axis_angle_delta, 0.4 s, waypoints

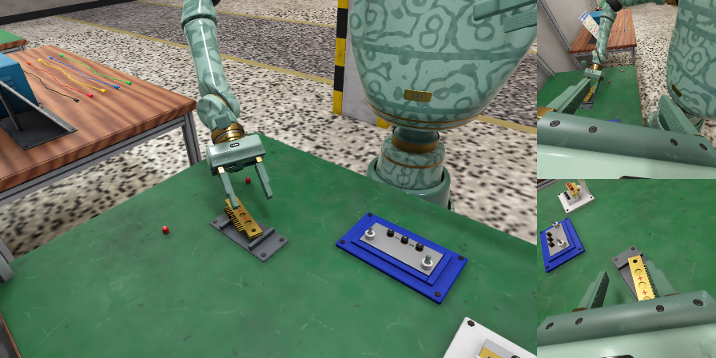R 533 -227 68, 52 64 -56, 78 -63 0, 60. L 376 107 375, -22 -89 -40, -88 35 -30, 110. Camera 977 81 489, -70 -42 -58, -48 88 -6

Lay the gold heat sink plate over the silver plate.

right position: 0.6 -3.5 -0.6; rotation: -0.12 0.15 0.98 4.2
left position: 0.0 0.0 0.0
